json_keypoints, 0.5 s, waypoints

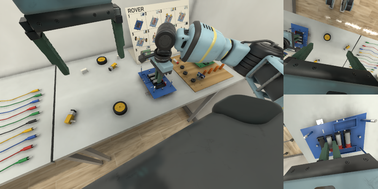R 508 -283 811, 0 0 -100, 100 -6 0, 13. L 431 -34 1059, 0 0 -100, 0 100 0, 110. Base. Camera 210 -34 1199, 52 -27 -81, -46 -89 0
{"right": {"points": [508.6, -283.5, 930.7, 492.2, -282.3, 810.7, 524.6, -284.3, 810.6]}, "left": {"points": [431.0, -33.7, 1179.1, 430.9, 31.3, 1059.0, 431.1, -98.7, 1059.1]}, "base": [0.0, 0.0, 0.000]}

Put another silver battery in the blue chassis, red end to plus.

{"right": {"points": [508.5, -283.7, 917.8, 498.4, -282.9, 797.8, 518.4, -284.1, 797.8]}}
